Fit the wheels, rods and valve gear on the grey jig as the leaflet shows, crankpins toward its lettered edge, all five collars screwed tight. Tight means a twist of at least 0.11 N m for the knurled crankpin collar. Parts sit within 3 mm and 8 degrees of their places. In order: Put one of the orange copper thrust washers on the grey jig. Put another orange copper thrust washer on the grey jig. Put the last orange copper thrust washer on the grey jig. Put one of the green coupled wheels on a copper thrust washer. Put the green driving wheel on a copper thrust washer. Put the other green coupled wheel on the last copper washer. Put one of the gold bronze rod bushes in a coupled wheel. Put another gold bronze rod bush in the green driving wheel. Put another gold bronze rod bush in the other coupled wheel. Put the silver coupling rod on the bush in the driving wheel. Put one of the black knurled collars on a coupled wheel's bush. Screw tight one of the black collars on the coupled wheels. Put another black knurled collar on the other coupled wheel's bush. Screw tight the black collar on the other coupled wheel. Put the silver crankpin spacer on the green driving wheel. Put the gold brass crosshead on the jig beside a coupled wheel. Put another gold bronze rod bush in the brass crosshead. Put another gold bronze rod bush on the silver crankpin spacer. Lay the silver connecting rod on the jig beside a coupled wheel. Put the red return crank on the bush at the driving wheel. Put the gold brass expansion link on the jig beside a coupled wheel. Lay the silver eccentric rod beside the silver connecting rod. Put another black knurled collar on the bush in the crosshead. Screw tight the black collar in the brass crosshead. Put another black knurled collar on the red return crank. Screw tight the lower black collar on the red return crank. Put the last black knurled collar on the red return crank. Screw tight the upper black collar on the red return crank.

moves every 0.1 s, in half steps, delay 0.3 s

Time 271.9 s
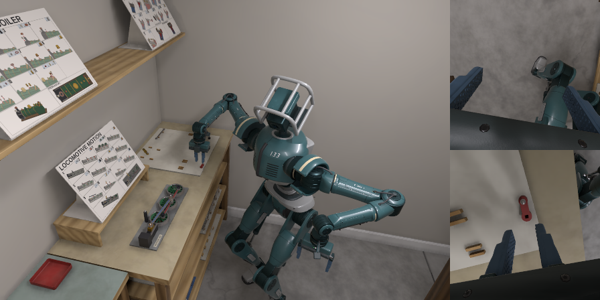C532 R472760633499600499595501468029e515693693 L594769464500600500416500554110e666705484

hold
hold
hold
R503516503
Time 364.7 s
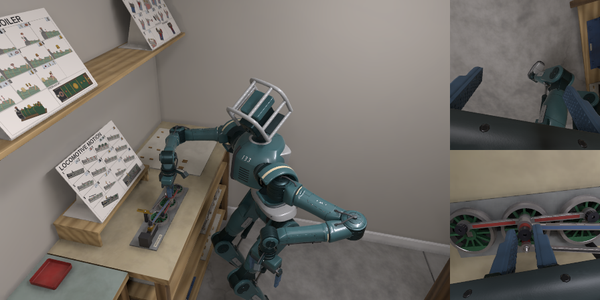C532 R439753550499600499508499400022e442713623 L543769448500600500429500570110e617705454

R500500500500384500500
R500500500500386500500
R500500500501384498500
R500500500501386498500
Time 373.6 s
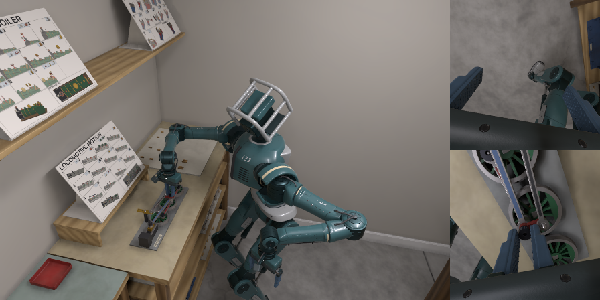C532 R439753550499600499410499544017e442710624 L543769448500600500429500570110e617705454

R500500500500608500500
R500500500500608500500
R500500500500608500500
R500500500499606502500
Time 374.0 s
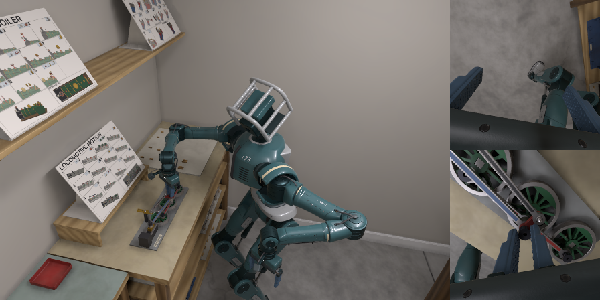C532 R439753550499600500450500587017e442710624 L543769448500600500429500570110e617704454

R500500500499608502500
R500500500500608500500e499496502
R500500500498608499500
R500500500500608500500
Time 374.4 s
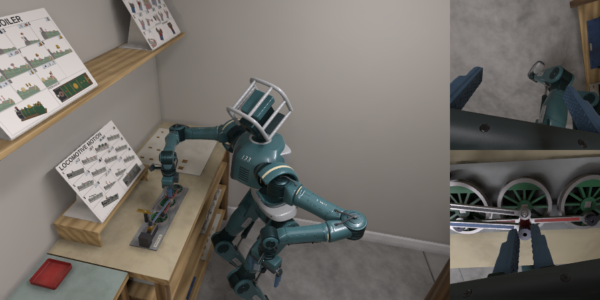C532 R439753550499600500515500599017e442710624 L543769448500600500429500570110e617704454

R500500500499608502500
R500500500499606502500
R500498500500610500500
R500498500500608500500
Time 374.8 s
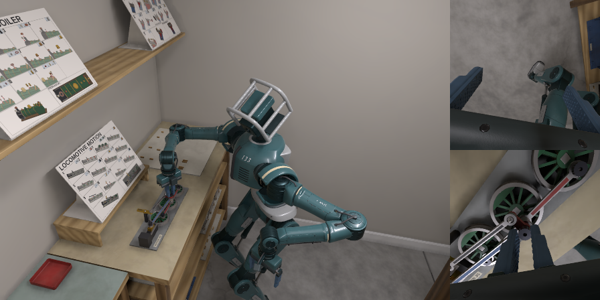C532 R439753550499600500586501552017e442710624 L543769448500600500429500570110e617705454

R500498500499608502500
R500498500499608502500
R500498500499608502500
R500498500500608500500
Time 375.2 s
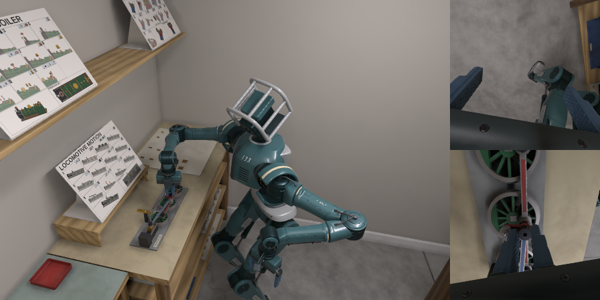C532 R439753550500600500599500486017e442711624 L543769448500600500429500570110e617705454

R500498500500608500500
R500498500500608500500
R500498500499608502500
R500498500499608502500
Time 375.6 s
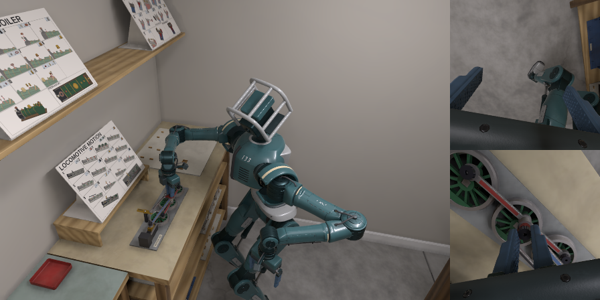C532 R439753550499600499561500421017e442712624 L543769448500600500429500570110e617705454

R502498501500608500500
R502498501500608500500
R502498501500608500500e500498500
R500498500500606500500
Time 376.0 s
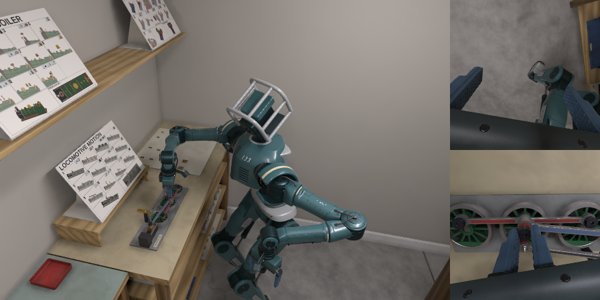C532 R439753550499600499488499401017e443713623 L543769448500600500429500570110e617705454

R500498500500602500515
R500498500500562500506
R500498500500512500500
R500502500500454500500
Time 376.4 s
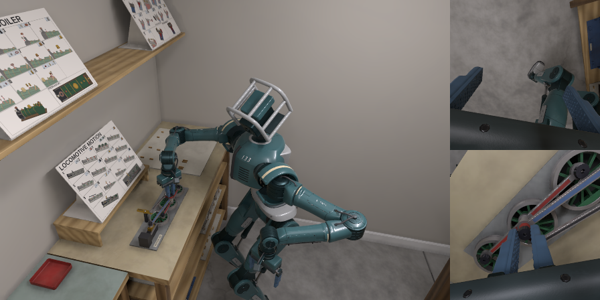C532 R439753550499600500417499445017e443714623 L543769448500600500429500570110e617705454

R500502500500410500500
R500500500500390500500
R500498500501386498500
R500500500501384498500
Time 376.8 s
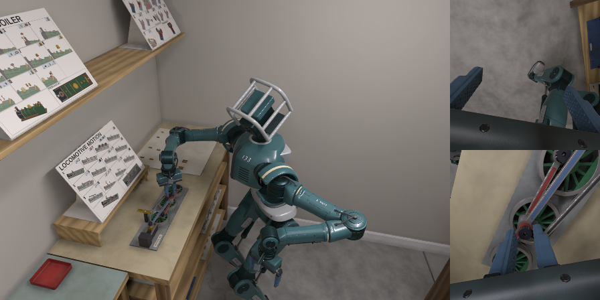C532 R439753550499600500419499442023e443714623 L543769448500600500429500570110e617705454

R500500500500384500500
R500500500500384500500
R500500500500384500500
R500500500500386500500
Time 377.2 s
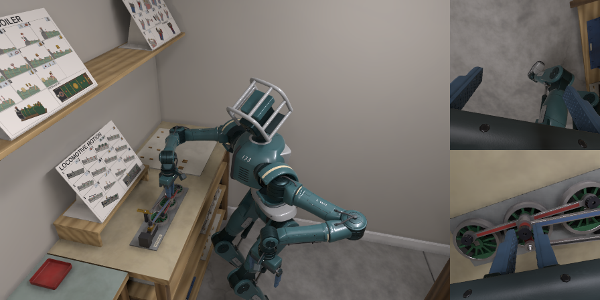C532 R439753550499600499477499403023e442713623 L543769448500600500429500570110e617705454

R500500500500386500500
R500500500500384500500
R500500500500384500500
R500500500500384500500
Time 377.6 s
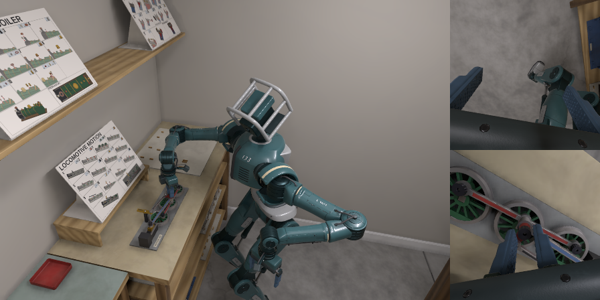C532 R439753550499600499557500418023e442712624 L543769448500600500429500570110e617705454

R500500500500386500500
R500500500500386500500
R500500500500386500500
R500500500500386500500
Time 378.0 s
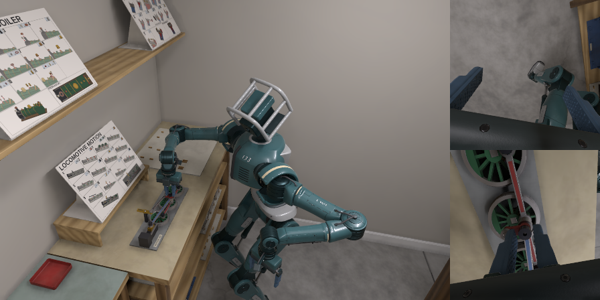C532 R439753550499600499599501486023e442711624 L543769448500600500429500570110e617705454

R500500500500384500500
R500500500502384501500
R500500500502384501500
R500500500501384498500
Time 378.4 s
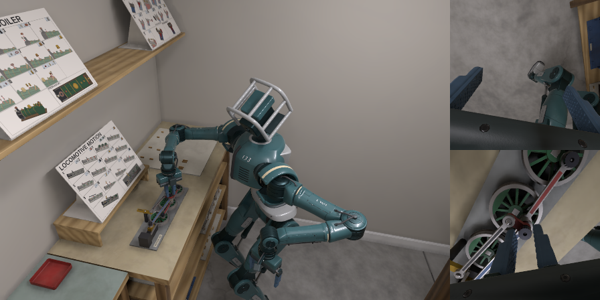C532 R439753550499600499578501563023e442711624 L543769448500600500429500570110e617705454

R500500500501388498500
R500500500500388500500
R500500500500386500500
R500500500500386500500
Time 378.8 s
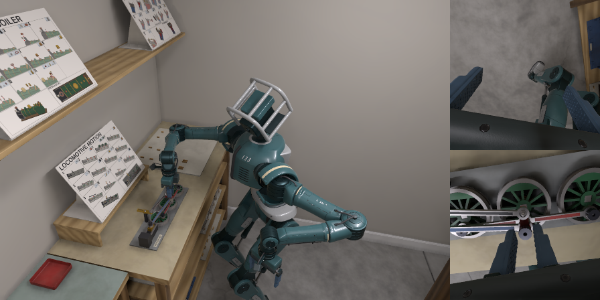C532 R439753550499600499505501600023e442710624 L543769448500600500429500570110e617705454

R500500500500392500488
R500500500500428500500
R500500500502466501500
hold
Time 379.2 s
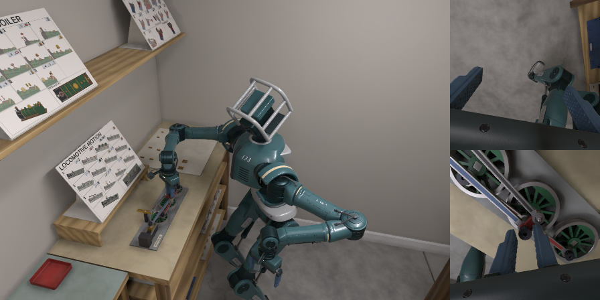C532 R439753550499600499430500572023e442710624 L543769448500600500429500570110e617705454

hold
hold
hold
hold
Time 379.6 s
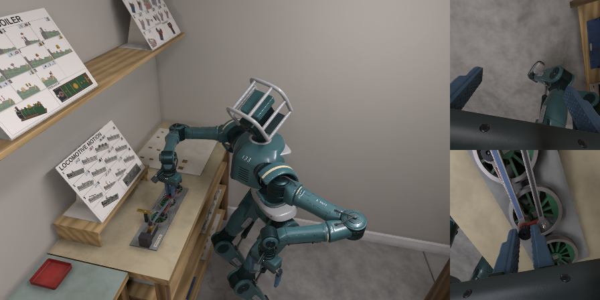C532 R439753550499600500410499544017e442709624 L543769448500600500429500570110e617705454

R500500500500544500500
R500500500500586500500
R500500500499606502500
R500500500499608502500e500498500
R500500500500608500500
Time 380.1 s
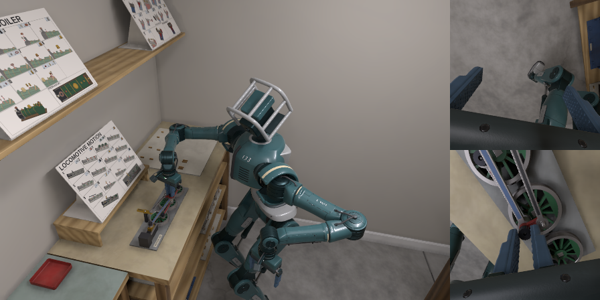C532 R439753550499600500421500562017e442710624 L543769448500600500429500570110e617705454

R500500500498608499500
R500500500500608500500
R500500500500608500500
R500500500500608500500
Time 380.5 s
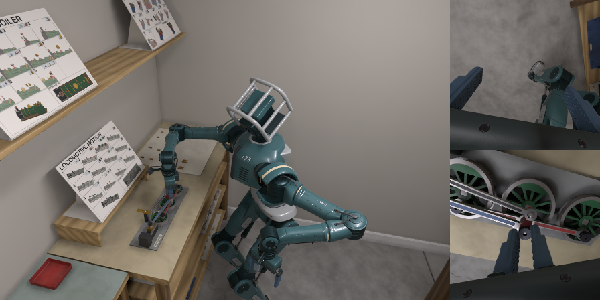C532 R439753550499600499496500600017e442710624 L543769448500600500429500570110e617704454

R500500500499608502500
R500500500499608502500
R500500500500608500500e499496502
R500498500500610500500
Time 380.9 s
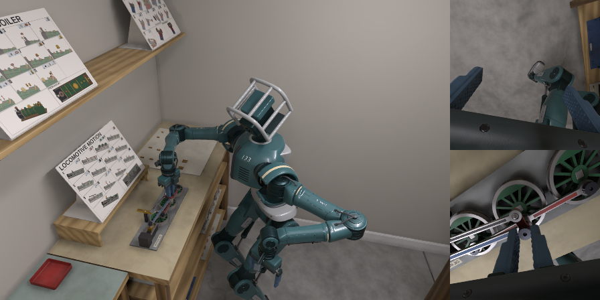C532 R439753550499600500567501574017e442711624 L543769448500600500429500570110e617704454

R500498500500608500500
R500500500499608502500
R500498500499608502500
R500498500500608500500
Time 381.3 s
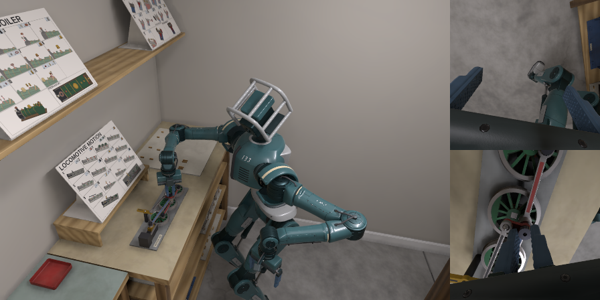C532 R439753550499600500599501515017e442710624 L543769448500600500429500570110e617705454

R500498500500608500500
R500498500499608502500
R500498500499608502500
R500498500499608502500
